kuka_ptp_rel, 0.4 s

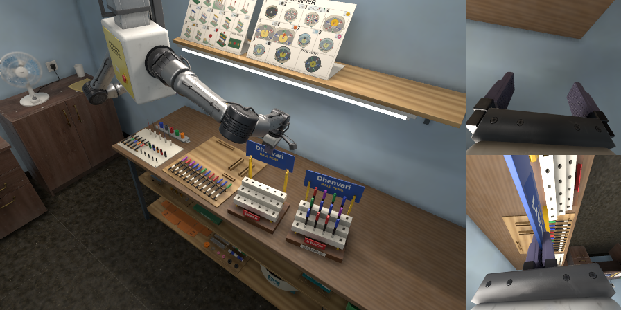R joints 35 81 -63 107 84 -66 -91, 364 -461 339, -8 15 -99, -91 -42 0, 3. L joints -42 17 19 133 12 -50 18, 271 409 305, 69 19 -70, -27 96 0, 94. Torso joints 656. Base. Camera -344 -1259 1171, 42 65 -63, 84 -55 -1

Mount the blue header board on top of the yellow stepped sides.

R: PTP_REL {A1 -1.33, A2 -1.32, A3 -0.65, A4 -1.80, A5 -1.02, A6 2.13, A7 -1.20}
R: GRIP(0.0)
